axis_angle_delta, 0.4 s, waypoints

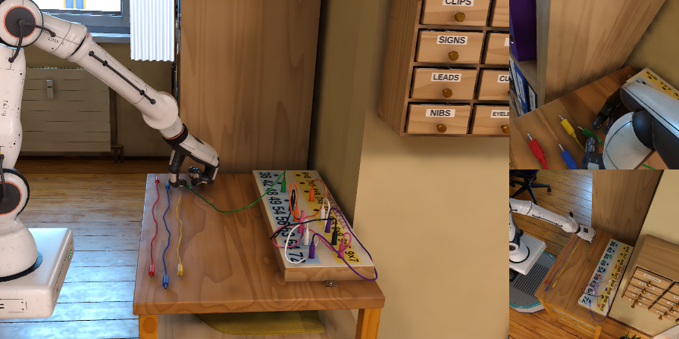R 474 345 782, -14 16 -98, 89 45 -6, 3, tips 25 49 154, 25 85 157, 9 61 105, -14 57 94, -31 55 84. Base. Camera 454 -1249 1438, 12 93 -35, 99 -11 5

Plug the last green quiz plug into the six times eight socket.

position: 0.1 0.0 -0.2; rotation: 0.55 -0.80 -0.23 0.1; gripper: 0.0; thumb: 0.0 0.4 0.0; index: 0.1 -0.5 0.0; middle: 0.0 0.0 0.0; ring: 0.0 0.0 0.0; little: 0.0 0.0 0.0
base: 0.0 0.0 0.0
